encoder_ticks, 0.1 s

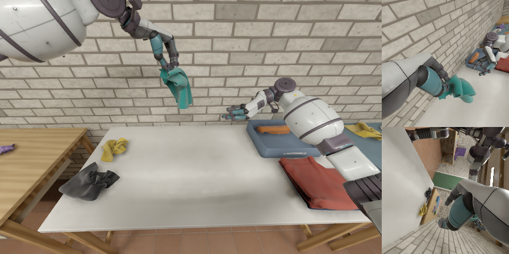R joints 69 43 -34 82 -53 89 37, 742 -182 1148, 43 81 -41, -88 47 0, 29, tips 21 24 153, 22 92 155, 8 54 93. L joints 121 48 -80 101 95 -62 28, 728 79 1356, -1 -25 -97, -84 53 -13, 3, tips 21 -50 151, 31 -73 155, 6 -75 155. Torso joints 516. Base. Head 0 38. Camera 176 0 1502, 79 0 -62, 0 -100 0
2835,2533,1662,2986,1439,3062,2472,29,21,24,153,22,92,155,8,54,93,3420,2589,1141,3194,3130,1341,2365,3,21,-50,151,31,-73,155,6,-75,155,516,0,0,2048,2047,2480

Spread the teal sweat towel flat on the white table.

2827,2530,1668,2989,1448,3059,2461,29,22,24,153,22,92,154,8,54,93,3416,2595,1146,3197,3136,1347,2364,0,25,-76,140,29,-52,146,6,-63,150,516,0,0,2048,2047,2480
